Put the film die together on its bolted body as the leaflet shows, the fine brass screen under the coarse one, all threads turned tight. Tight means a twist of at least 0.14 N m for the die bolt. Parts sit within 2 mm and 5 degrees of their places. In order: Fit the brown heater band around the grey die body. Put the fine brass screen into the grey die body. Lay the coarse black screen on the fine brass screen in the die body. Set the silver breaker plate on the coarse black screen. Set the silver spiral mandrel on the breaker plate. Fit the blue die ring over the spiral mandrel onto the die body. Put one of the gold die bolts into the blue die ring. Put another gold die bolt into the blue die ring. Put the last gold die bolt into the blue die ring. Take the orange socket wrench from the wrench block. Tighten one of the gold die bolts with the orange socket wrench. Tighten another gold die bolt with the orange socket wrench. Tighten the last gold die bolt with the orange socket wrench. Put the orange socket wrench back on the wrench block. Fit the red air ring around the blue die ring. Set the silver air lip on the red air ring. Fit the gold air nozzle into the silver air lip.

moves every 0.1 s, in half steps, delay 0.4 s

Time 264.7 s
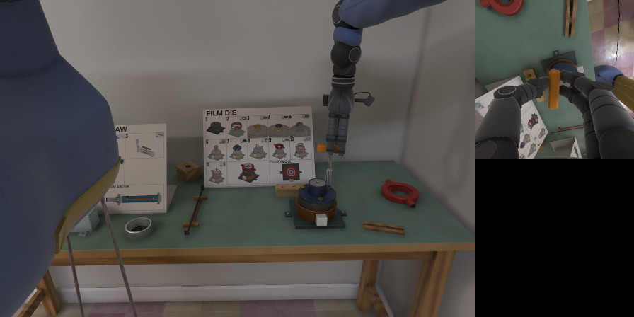C524 R570590473500600500481500402014t500481676i515517678m485517677e599474374

hold
hold
R498498498
R498504498
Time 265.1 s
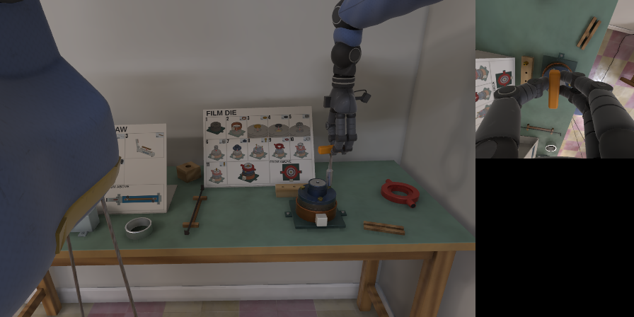C524 R571590474500600500513500401014t500481676i515517678m485517677e599473374

R496506498
R496506498
R498502498
R498498498
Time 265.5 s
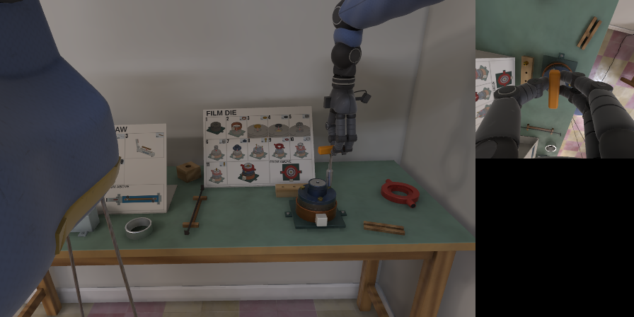C524 R571591474500600501512501401014t500481676i515517678m485517677e599474374

hold
hold
R497496494498538500500
R495496490498578500500
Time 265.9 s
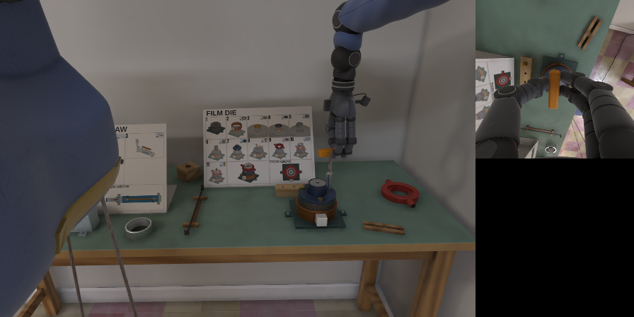C524 R571593474500600501512501401014t500481676i515517678m485517677e599474375

R493496487500592498500e502506496
R491496487500594498500e501502492
R489496489500592500500e501504492
R489496491500592500500
R487496493500592500500
